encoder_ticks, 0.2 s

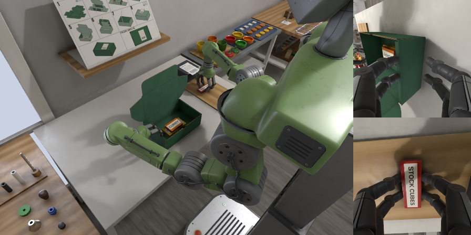R joints 17 21 51 21 37 -114 23, 592 -355 828, 0 0 -100, 100 -4 0, 33, tips 18 -25 147, 18 23 146, -18 24 147, -18 -25 146. L joints 18 -19 73 44 94 -135 -47, 474 148 870, 2 -69 -73, 0 73 -69, 45, tips 18 30 146, 18 -31 146, -18 -30 146, -18 30 147. Torso joints 692. Base. Camera -51 551 1703, 48 -50 -72, -70 -71 3
2241,2282,2629,2286,2472,756,2308,33,18,-25,147,18,23,146,-18,24,147,-18,-25,146,2249,1826,2875,2551,3119,511,1513,45,18,30,146,18,-31,146,-18,-30,146,-18,30,147,692,0,0,2048

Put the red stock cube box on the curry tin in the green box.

2241,2286,2626,2285,2472,757,2309,16,18,-15,143,18,8,141,-18,9,142,-18,-9,141,2241,1825,2864,2558,3094,520,1509,30,18,30,146,18,-15,144,-18,-19,145,-18,31,147,692,0,0,2048
